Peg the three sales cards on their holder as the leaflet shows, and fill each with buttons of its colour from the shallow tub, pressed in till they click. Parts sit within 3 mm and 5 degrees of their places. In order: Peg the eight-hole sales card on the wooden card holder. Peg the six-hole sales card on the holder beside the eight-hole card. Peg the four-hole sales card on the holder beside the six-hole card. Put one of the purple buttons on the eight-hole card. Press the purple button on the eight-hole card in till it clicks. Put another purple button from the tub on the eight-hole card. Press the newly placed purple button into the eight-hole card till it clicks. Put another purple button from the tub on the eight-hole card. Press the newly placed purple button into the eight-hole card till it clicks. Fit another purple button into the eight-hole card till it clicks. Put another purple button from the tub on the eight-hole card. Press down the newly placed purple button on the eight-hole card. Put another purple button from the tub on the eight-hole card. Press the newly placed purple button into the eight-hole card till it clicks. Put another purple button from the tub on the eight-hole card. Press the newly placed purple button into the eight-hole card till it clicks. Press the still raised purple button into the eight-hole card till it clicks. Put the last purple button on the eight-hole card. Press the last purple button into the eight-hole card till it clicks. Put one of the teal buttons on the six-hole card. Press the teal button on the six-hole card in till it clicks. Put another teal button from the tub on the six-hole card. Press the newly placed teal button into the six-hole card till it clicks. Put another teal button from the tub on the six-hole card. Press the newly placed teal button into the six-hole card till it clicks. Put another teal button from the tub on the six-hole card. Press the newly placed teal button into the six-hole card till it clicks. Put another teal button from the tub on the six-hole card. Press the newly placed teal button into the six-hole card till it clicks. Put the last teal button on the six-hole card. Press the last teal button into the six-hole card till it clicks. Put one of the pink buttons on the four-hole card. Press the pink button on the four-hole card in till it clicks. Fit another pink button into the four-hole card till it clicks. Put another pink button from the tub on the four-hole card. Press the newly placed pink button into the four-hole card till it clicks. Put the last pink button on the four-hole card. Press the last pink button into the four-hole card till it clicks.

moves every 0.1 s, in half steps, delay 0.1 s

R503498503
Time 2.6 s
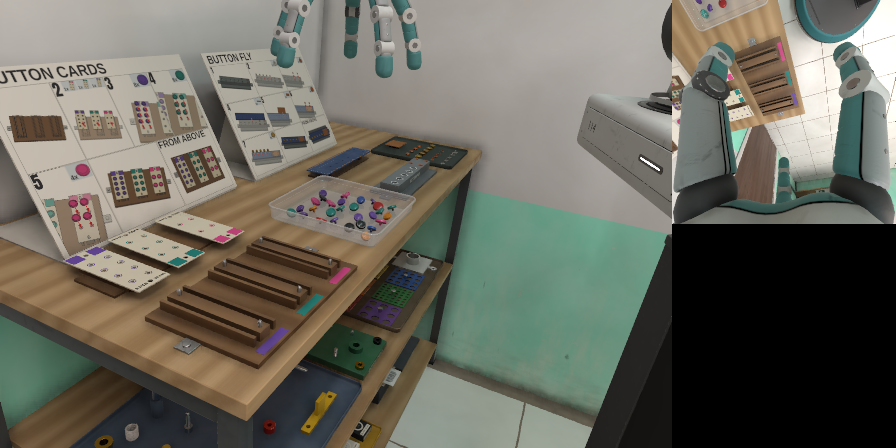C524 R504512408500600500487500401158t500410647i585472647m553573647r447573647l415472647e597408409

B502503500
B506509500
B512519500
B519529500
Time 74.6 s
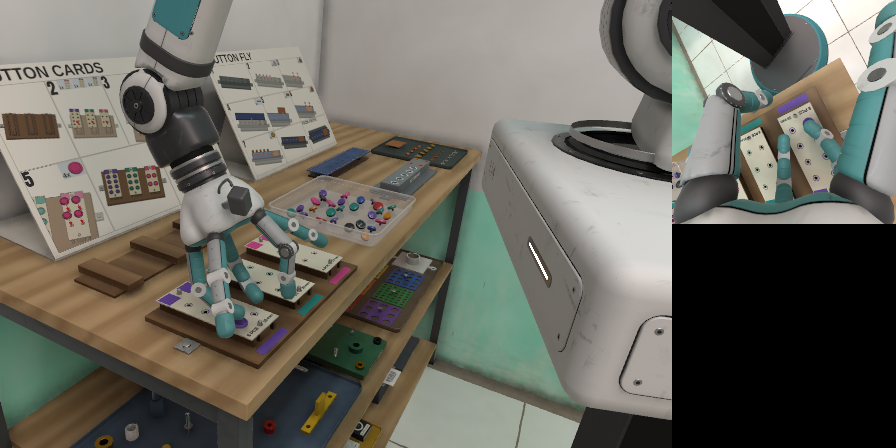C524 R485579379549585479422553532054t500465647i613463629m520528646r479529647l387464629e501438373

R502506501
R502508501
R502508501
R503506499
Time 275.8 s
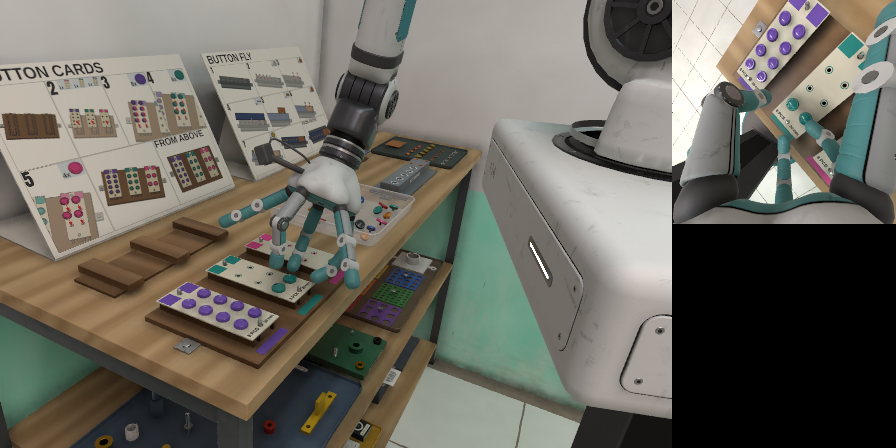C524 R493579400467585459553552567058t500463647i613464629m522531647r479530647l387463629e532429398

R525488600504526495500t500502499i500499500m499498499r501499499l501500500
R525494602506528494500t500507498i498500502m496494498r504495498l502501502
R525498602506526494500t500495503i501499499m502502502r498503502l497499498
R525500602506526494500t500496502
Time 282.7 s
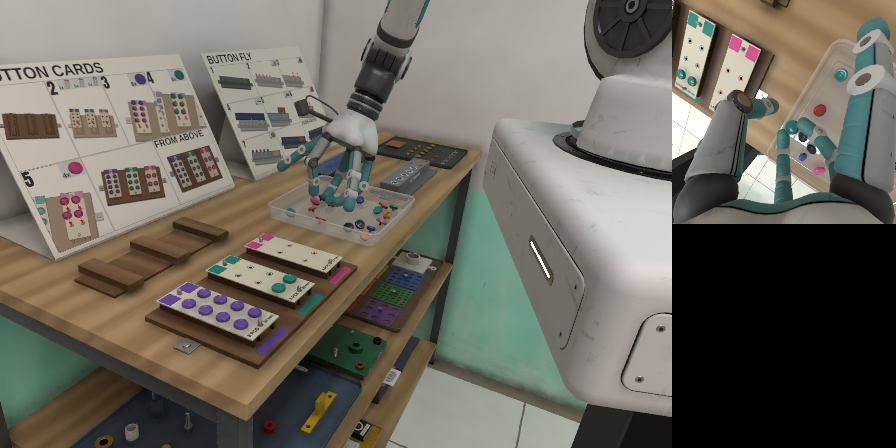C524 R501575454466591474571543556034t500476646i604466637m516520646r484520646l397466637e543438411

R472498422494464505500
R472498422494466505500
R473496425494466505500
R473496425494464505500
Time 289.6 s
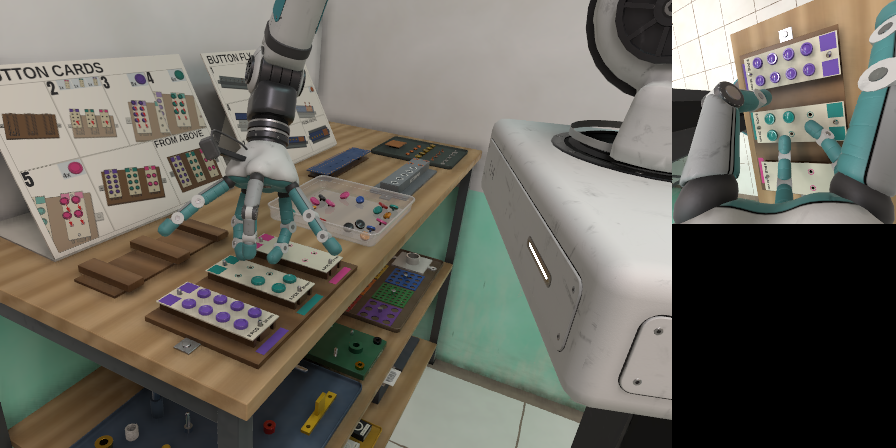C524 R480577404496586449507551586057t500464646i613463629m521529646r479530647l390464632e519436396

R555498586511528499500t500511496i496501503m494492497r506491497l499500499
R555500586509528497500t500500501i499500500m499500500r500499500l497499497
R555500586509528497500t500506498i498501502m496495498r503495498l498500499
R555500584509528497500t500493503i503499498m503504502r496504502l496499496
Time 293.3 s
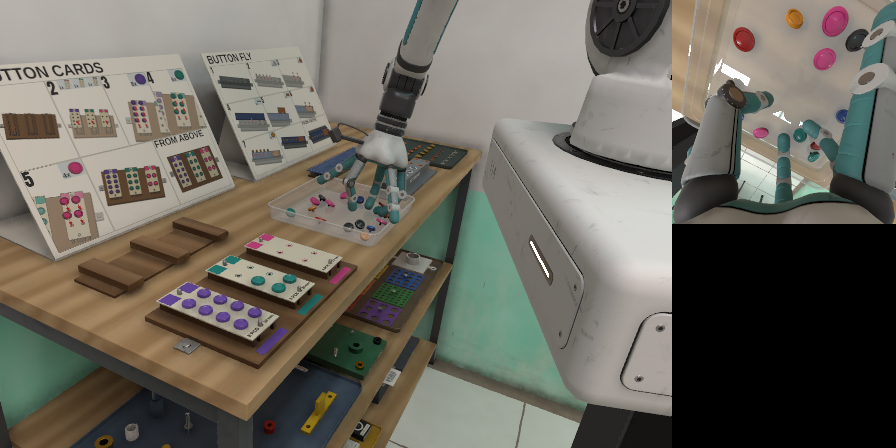C524 R523589480481597485578524558051t500466647i612464630m520527646r480527647l387464629e549452423

R509498505
R507500504t500503499i499500501m499498499r502498499l503501503
R506502502t500502500i501500499m499498500r502498500l500499500
R506502502t500505500m497496500r504496500
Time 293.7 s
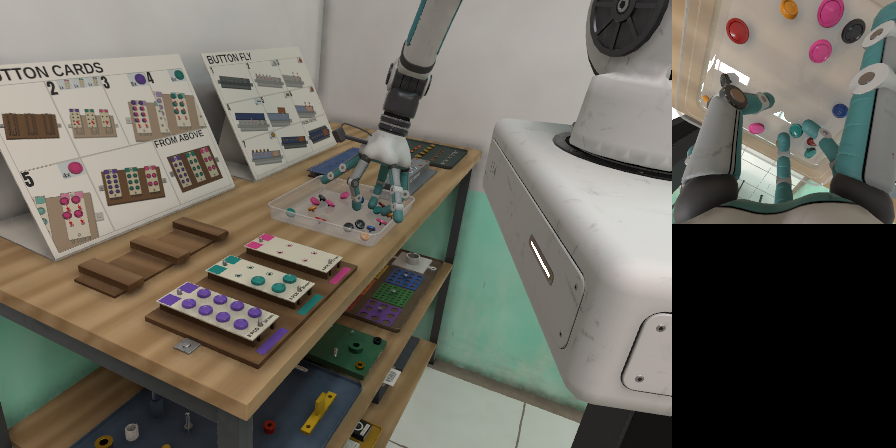C524 R525589482481597485577524558047t500469646i611464631m519526646r481525646l388464630e550453424

R506500500t500508500m495494500r505493500l499499499
R504500499t500510500m494491500r506492500
R503500499t500501499i501499499m499499499r501499499l501501501
Rt500498499i499500500r501501499l504502503
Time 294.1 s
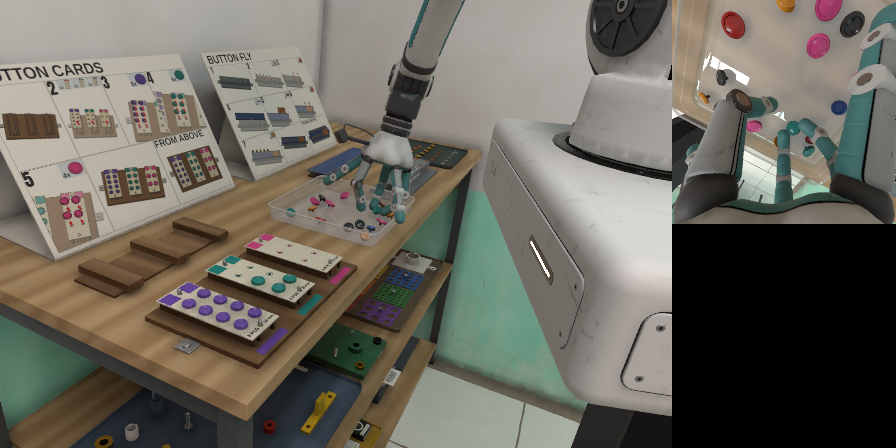C524 R526589482481597485578524558035t500476646i611464631m516521647r484520647l387463629e551453424

Ri498500501m500503499l505502504
Rt500501500i498501502m498500500r502499499l506502505
Ri495502504l503501503
Rl503501503
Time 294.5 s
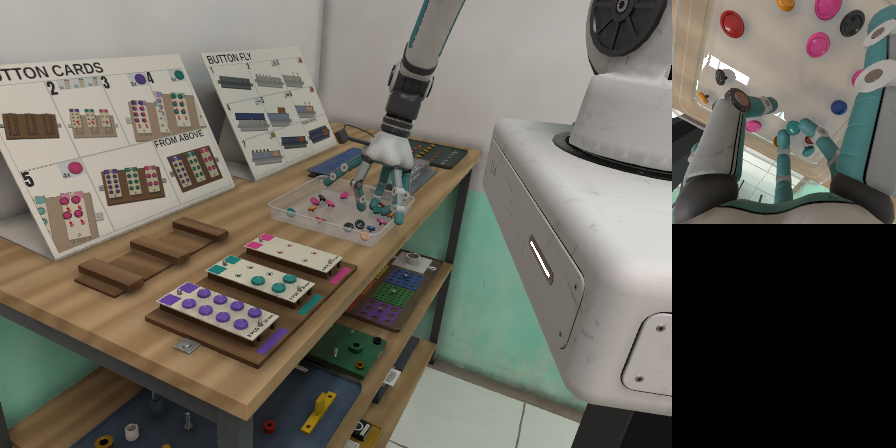C524 R526590482481597485578524558037t500474645i609464632m517522646r484521646l392465633e551453424

Ri497501502l503501502
Ri498501502l503501502
hold
hold
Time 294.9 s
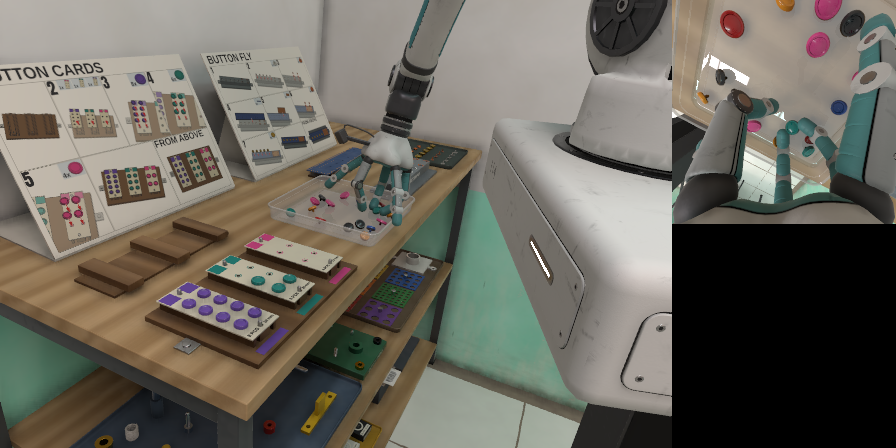C524 R526590482481597485578524558034t500476646i605466636m516521646r484519646l396466636e551453424

Ri499500500
Ri501499499
R501496498i501499499
Ri499500500
R501492498i498501501
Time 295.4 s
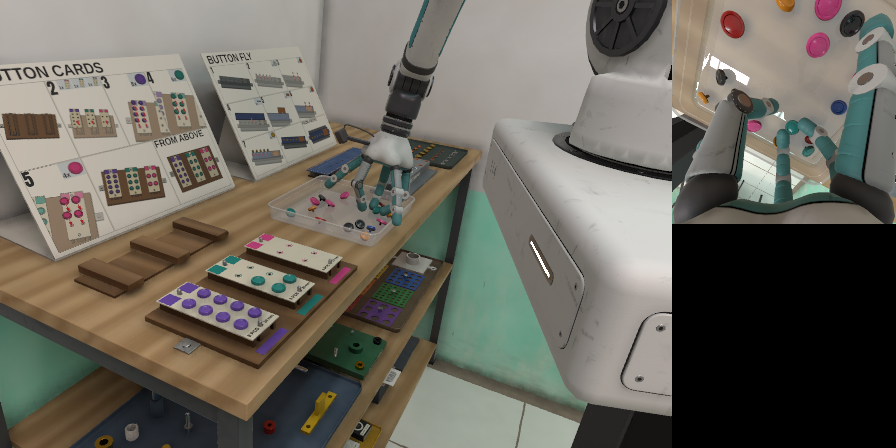C524 R526589482481597485578524558034t500476646i605466636m516521646r484519646l396466637e551453424

R501486498
R501476498
R501470498
R501478498
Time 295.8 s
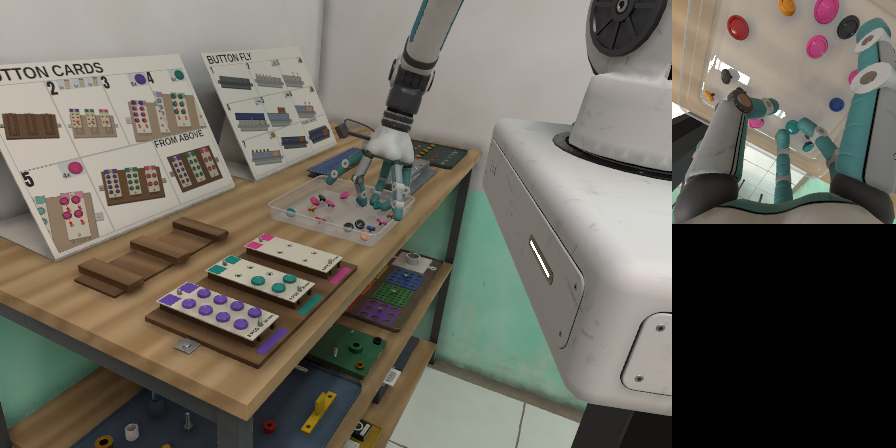C524 R526586482481597485578524558034t500476646i603467637m516521646r484519646l396466637e551451423

hold
hold
R500498500
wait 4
R495476488
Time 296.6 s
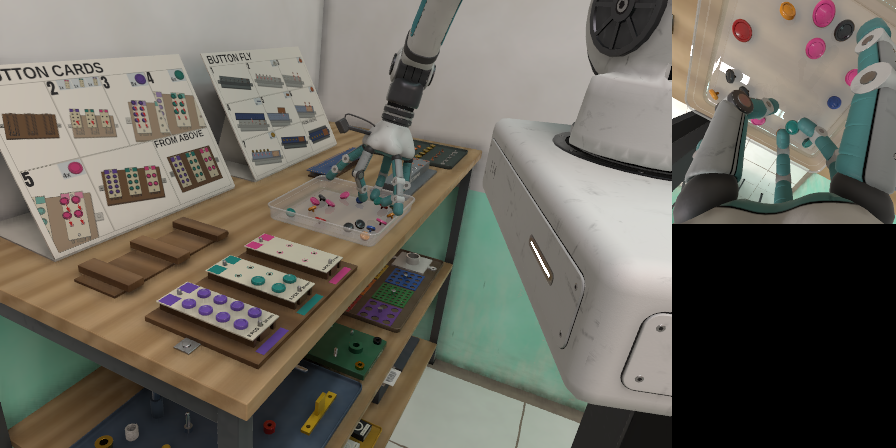C524 R526584482481597485578524558034t500476646i603467637m516521646r484519646l396466637e551450422

R489458476499494502500
R478456456496482505500
R470468436494470506500
R462478425491464508500
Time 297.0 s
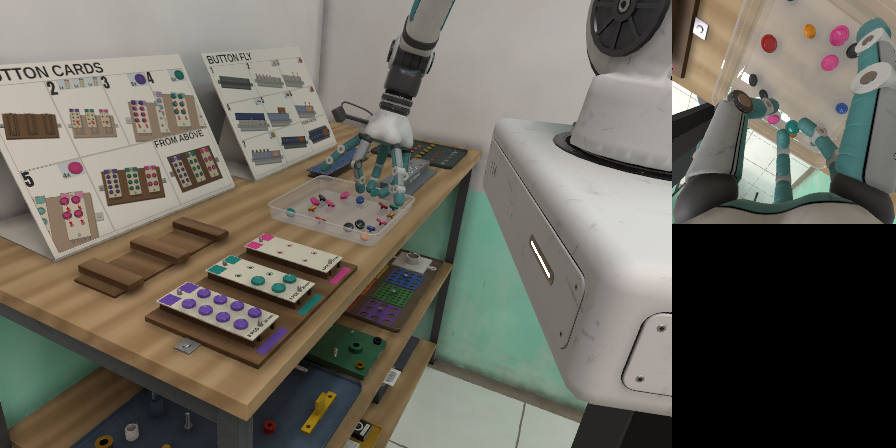C524 R521577474480596481569528567034t500476646i603467637m516521646r484519646l396466637e549443417

R458488420491464508500
R457494417489464507500
R457496415489464507500
R457498415489464507500
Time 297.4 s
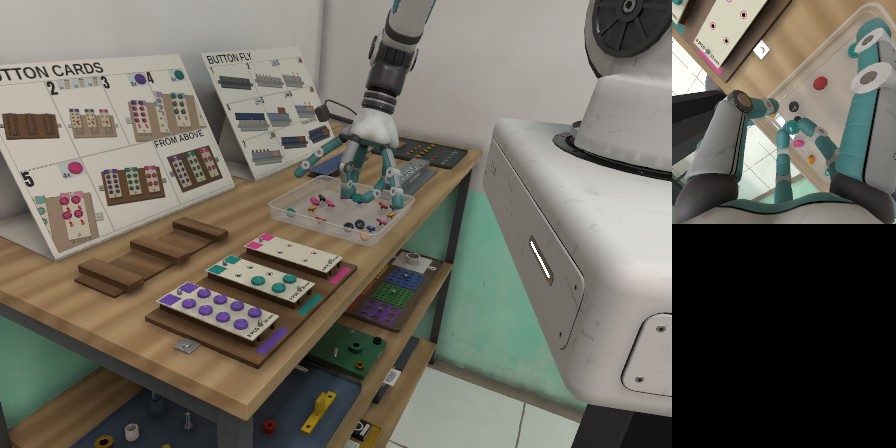C524 R513575458481594471550535579034t500476646i603467637m516521646r484519646l396466637e545439414

R457498417490464505500
R456496419488462505500
R456496419489464503500
R458498420489464503500
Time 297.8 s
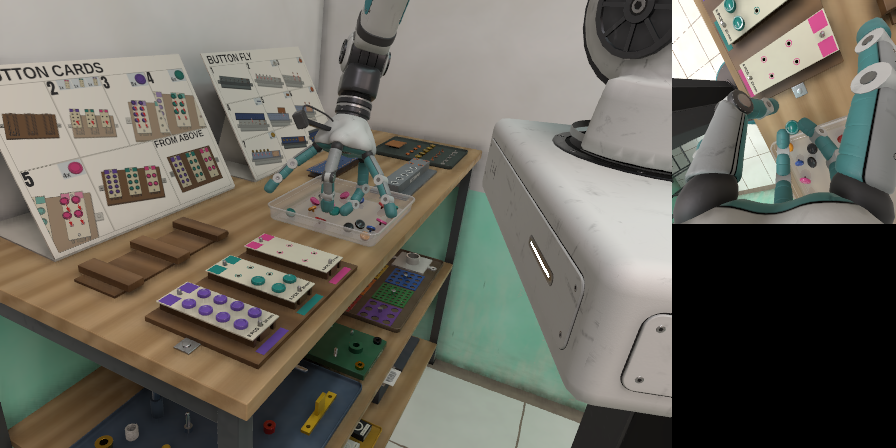C524 R504575441488591459526543587034t500476646i603467637m516521646r484519646l396466637e538438410

R456498419489464503500
R456498419487464502500
R456498419487464500500
R455500421487464500500
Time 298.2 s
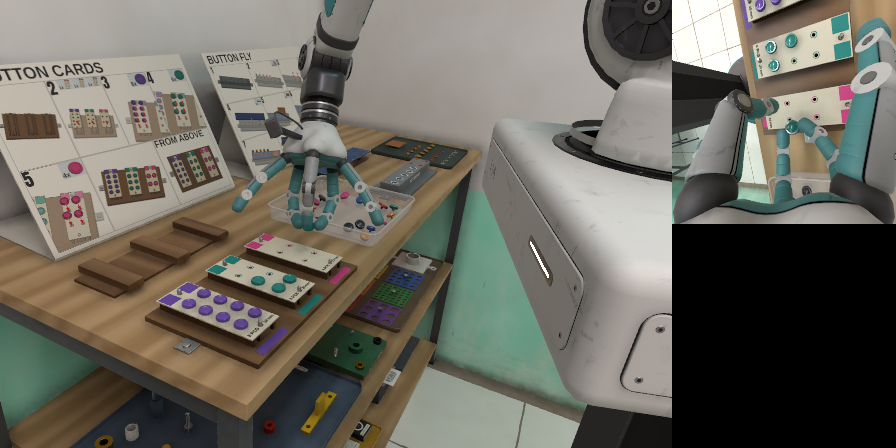C524 R495575424499587450502550587034t500476646i603467637m516521646r484519646l396466637e529438405

R457504424489464501500
R464512434490468499500
R472518447492476500500
R482522465496488501500
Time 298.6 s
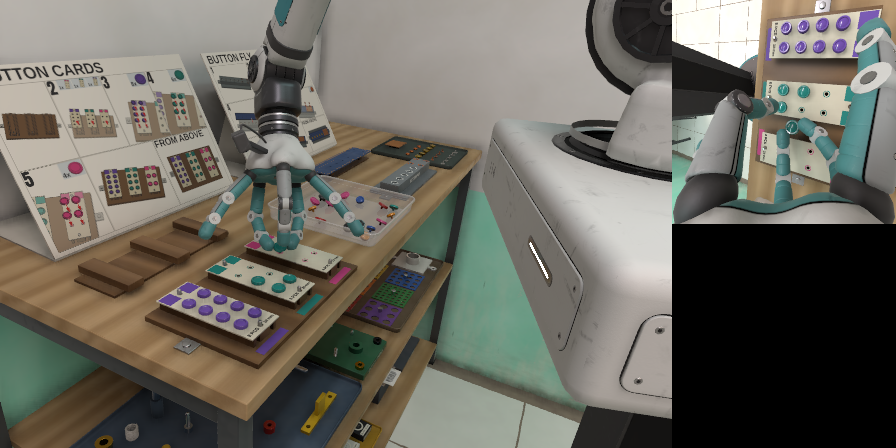C524 R487577409513583445482556580034t500476646i603467637m516521646r484519646l396466637e519440400

R491522481498496499500
R497514491
hold
hold
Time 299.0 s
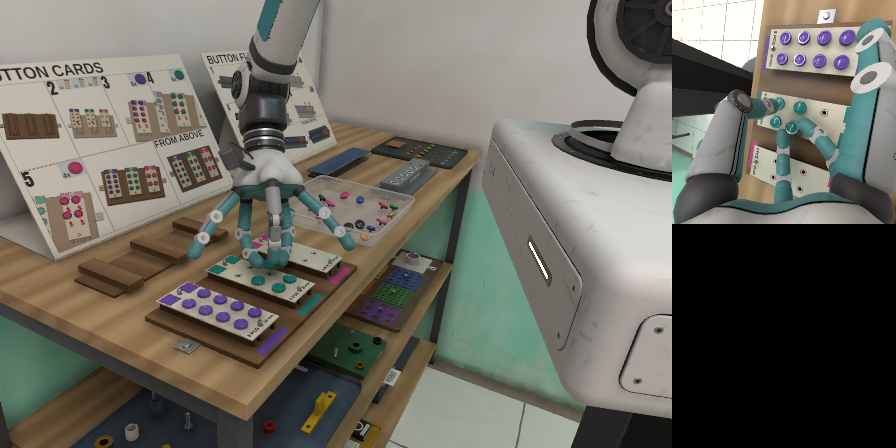C524 R484580405516582444479558579034t500476646i603467637m516521646r484519646l396466637e514444399

R502498501
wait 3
R504500501
hold
hold
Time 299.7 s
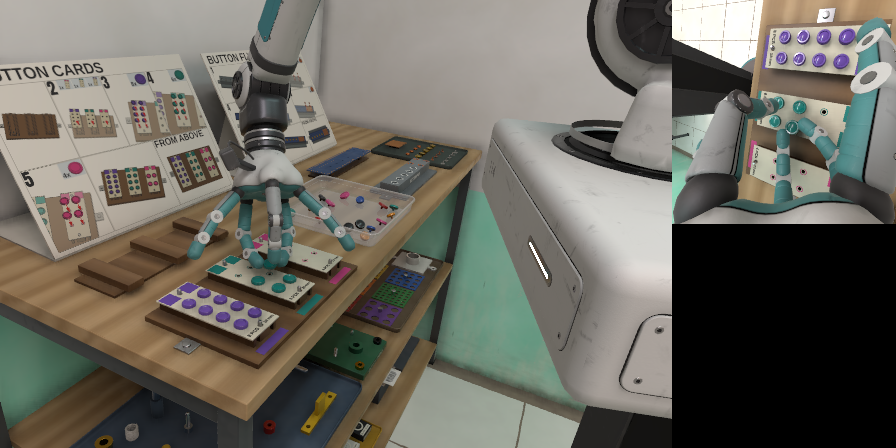C524 R485581405515582444479558579034t500476646i603467637m516521646r484519646l396466637e514444400

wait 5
R501506498
R501512498
R503514499
R503508499
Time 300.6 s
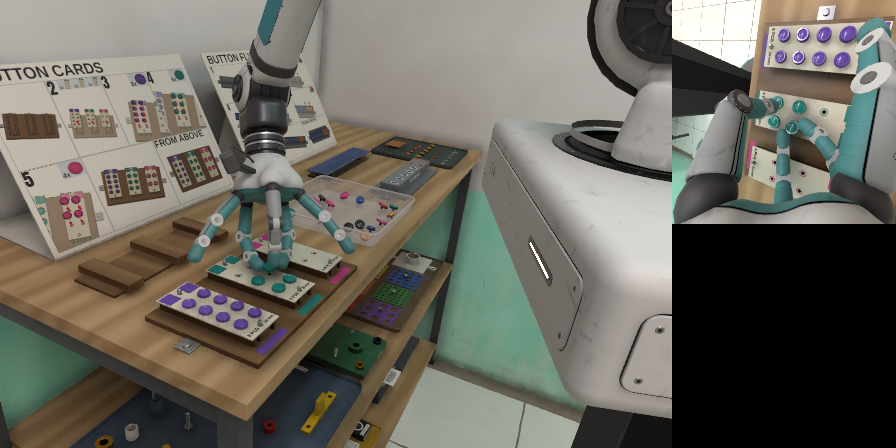C524 R484582405515582444479558579034t500476646i603467637m516521646r484519646l396466637e513445400

R502504501
hold
Rt500499500i503499498m499500500r501501500l498499499
Rt500497500i507498495m499502500r500502500l494498495
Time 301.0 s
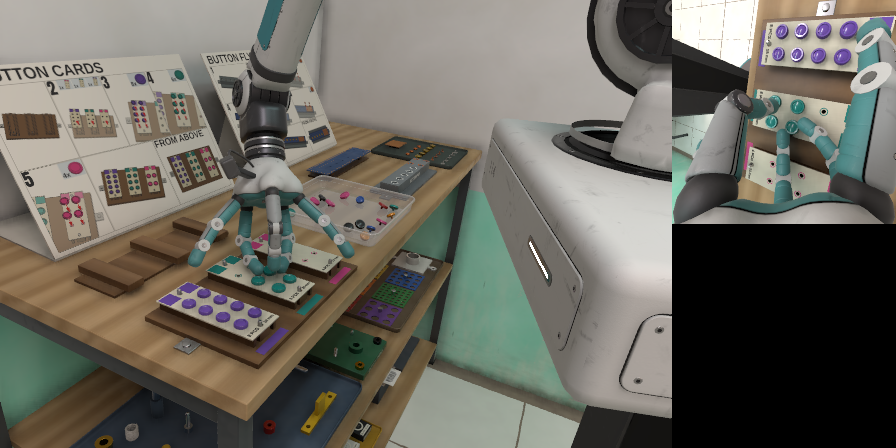C524 R484583405515582444479558579034t500476646i603467637m516520646r484519646l396466637e513446401

R503498497t500493501i508497494m502505501r497506501l492497493
R504496495t500497501i507497494m500503501r499503501l493498494
R502492492t500495501m502506501r497506501
R502492492t500494500m504509500r495508500
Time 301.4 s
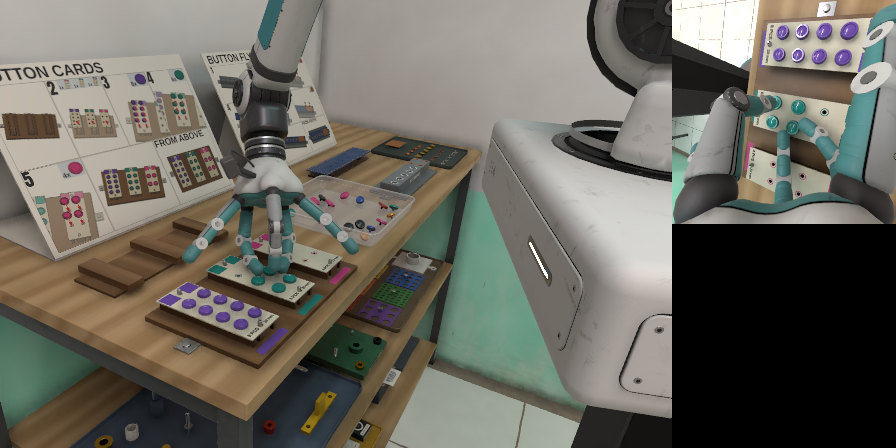C524 R485583405515582444479558579040t500471646i611464631m517522646r483522646l389464631e513446400

Rt500492500i502500498m505508500
R503496499m504505500
hold
Ri503499497
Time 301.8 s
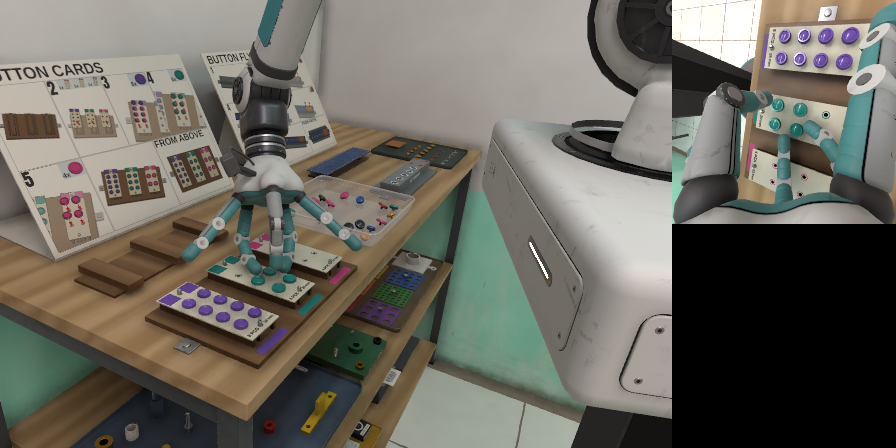C524 R485582404515582444479558579055t500464647i611464631m520529646r479529646l387463629e513445400

R501498498m502502500
R501488496
R504480495
R503482497m500500501
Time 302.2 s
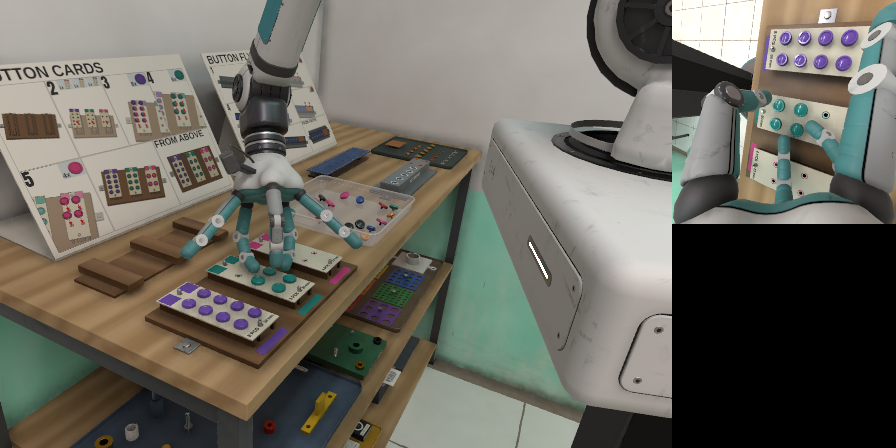C524 R485581404515582444479558579058t500463647i611464631m522530646r478530646l387463629e514444399

R505488497501500503500m499499500
R521494500506500502500
R537500503510500503500
R530504503508500502500
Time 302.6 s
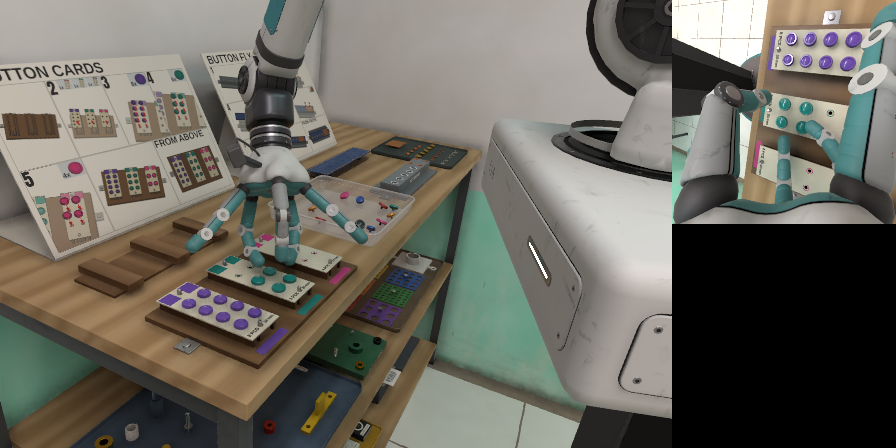C524 R488579404515583447478555581058t500463647i612464630m522530647r478530646l387463629e516441398

R512504502
R503504499
R501506498
R503508499
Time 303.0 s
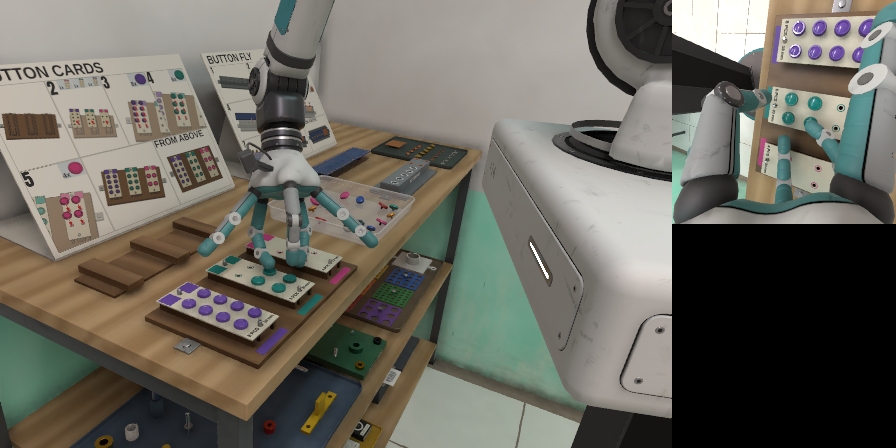C524 R490580404514585449478553582058t500463647i612464630m522530647r478530646l387463629e517440398

R503508499
hold
R503502497m500502501
hold
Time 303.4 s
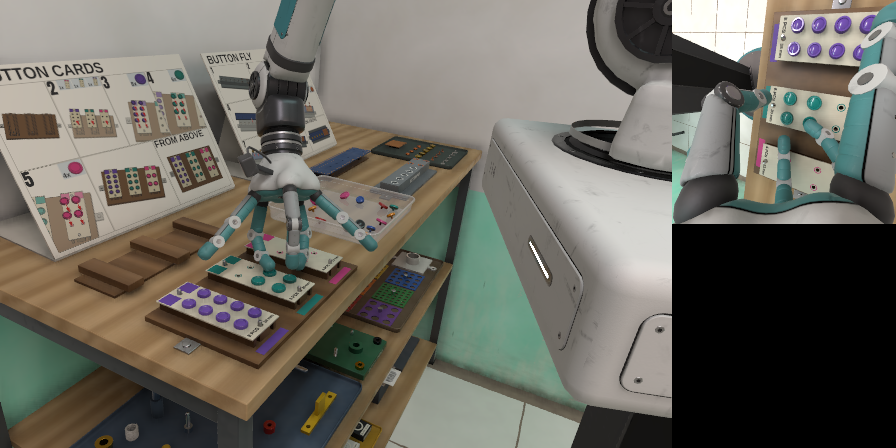C524 R490581405513585449478553582056t500463647i612464630m521527646r478530646l387463629e517440399

Rm500504502
R503500499
R500490506500504500500m501505502
R499480516500512500500t500498500m502507502r499501501
R498478527502522501500t500495500m504508501r497504501
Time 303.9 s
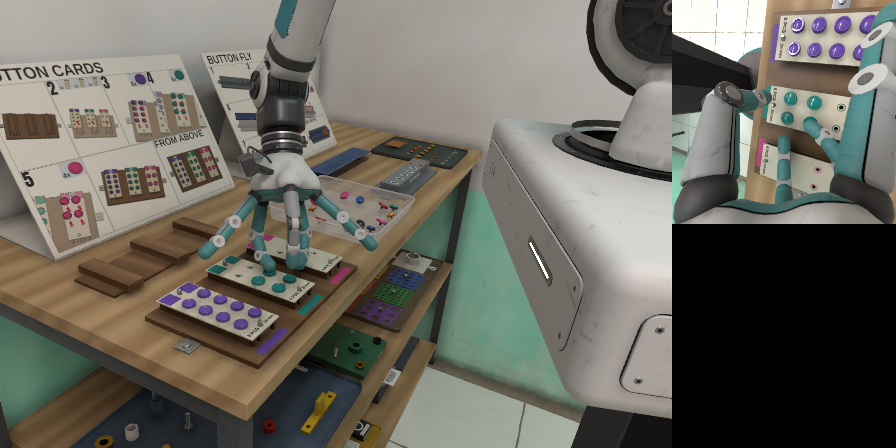C524 R490581405513585449479553582057t500463647i612464630m521529647r478530646l387463629e517440399

R497482530503532499500t500493500m504505499r496506500
R496486532503536499500m503503499
R495488536504538501500
R494490538504538501500m501500500r499501500
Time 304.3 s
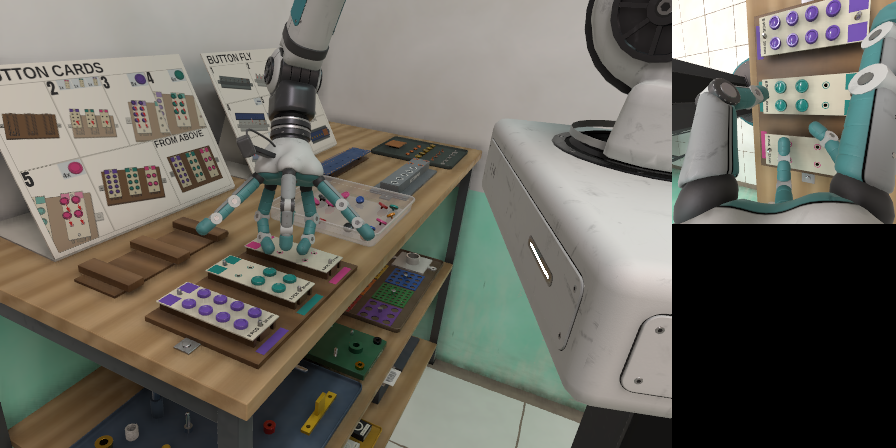C524 R489577411503586448497552586070t500457647i612464630m525536647r475534647l387463629e522438400

R494492538504538501500
R494492540504536499500
R494492540504536499500
R493494542504538499500
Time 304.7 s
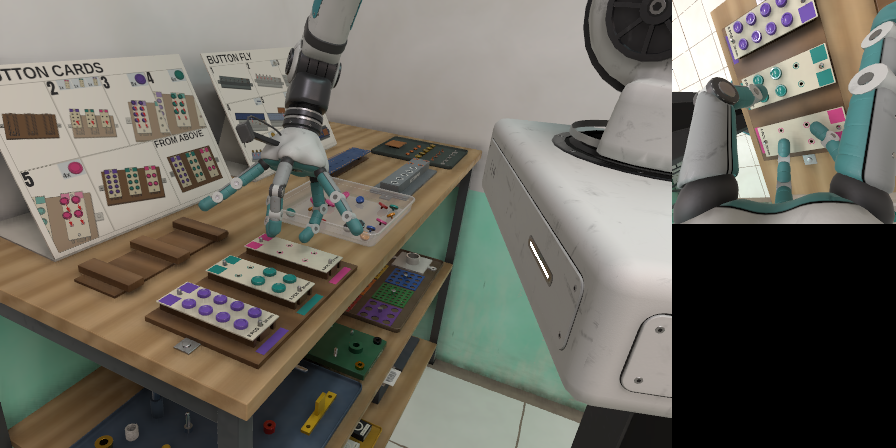C524 R487576420489587452520549585072t500456647i612464630m526536647r474536646l387463629e526437403

R493496542503538499500
R493496544503536499500
R493496542504536499500
R493496544504538499500
